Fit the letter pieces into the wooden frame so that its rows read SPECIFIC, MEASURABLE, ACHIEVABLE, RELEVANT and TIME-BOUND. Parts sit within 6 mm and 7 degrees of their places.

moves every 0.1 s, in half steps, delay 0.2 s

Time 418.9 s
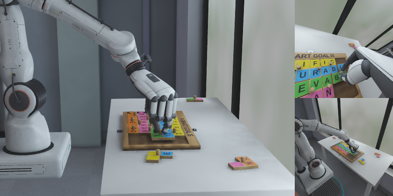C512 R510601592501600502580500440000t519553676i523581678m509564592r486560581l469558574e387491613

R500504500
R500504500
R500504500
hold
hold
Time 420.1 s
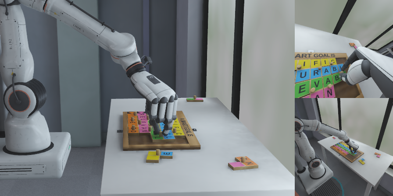C512 R510602592501600502580500440000t519551676i523581678m509564592r486560581l469558574e388490613

Rt501496500i499504500m500500503r500499502l500499502
Rt501497500m500501505r500498506l500498505
Rt502498500m500498509r500499505l500499505
Ri500501500m499499506r500499503l500499503
R498494500r500500503l501500502
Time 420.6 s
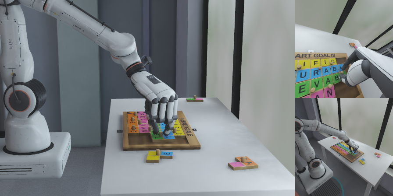C512 R510602592501600502580500440007t520547676i522586678m509564595r486558585l469557577e388490613

R498486500m500500503l501500502
R500474500m500500503r500500503l501500502
R500462502m500500503r500500503l500500502
R500460510m500500503r500500503l500500502
R502462526r500500503l500500502
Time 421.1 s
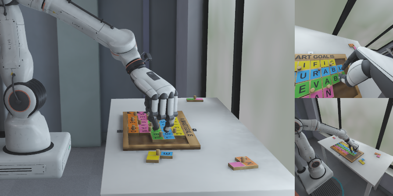C512 R510598592501600502580500440007t521547676i522587678m509562603r486558590l469557581e386491613

R506474552r500499502
R508488580500502502500r500499502l501499501
R512498604l501499501
R514500620l501499501
R514500626
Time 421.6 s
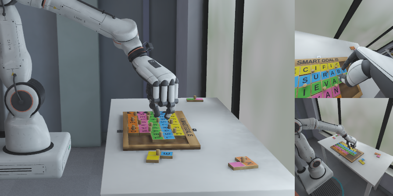C512 R512591606501600501579500439007t521547676i522587678m509562605r486557594l469556584e384491612

R514500630502502502500
R514502628
R514502628
R514500630502500500500
R514500630502502500500
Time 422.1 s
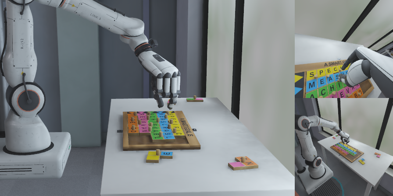C512 R516591640501600500578499438007t521547676i522587678m509562605r486557594l470555584e397490613

R514502630
R516502624
R516500628502500502500
R514498628502502502500
R514498630
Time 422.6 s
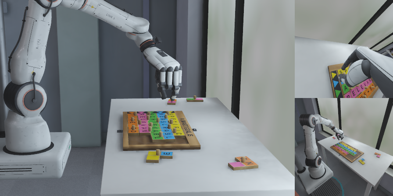C512 R520591675501600499577498437007t521546676i522587678m509562605r486557594l470555584e414493627

R514500628
R514502622502502500500
R514504620
R512510608
R510518588504500500500
